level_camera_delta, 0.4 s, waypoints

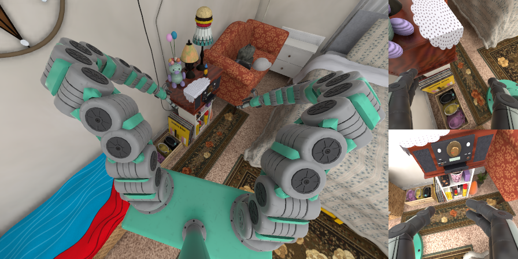R 339 685 647, -50 73 47, 73 6 68, 57, tips 0 -42 146, 12 31 147, -12 31 147. L -152 663 666, 53 81 26, 41 3 -91, 126, tips 0 75 145, 12 -74 147, -12 -74 147. Camera 902, 0 85 53, 100 0 0

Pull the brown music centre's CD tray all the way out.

R464523533489528517481t500514498i500489498m500489498 L500500500
